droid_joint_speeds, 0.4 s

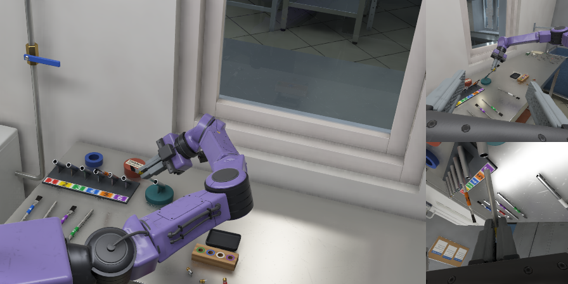R joints 115 73 51 71 127 86 23, 550 -428 145, 24 71 -66, -85 -18 -50, 8. L joints 138 56 44 119 46 -39 68, 466 37 342, 13 -99 -7, -98 -12 -18, 94. Torso joints 749. Camera -910 -83 1243, 78 -28 -55, -30 -95 6

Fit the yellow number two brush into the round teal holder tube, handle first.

[-0.04, -0.04, 0.00, -0.06, 0.03, 0.01, -0.04, 1.00, 0.00, 0.00, 0.00, 0.00, 0.00, 0.00, 0.00, 0.00, 0.000]
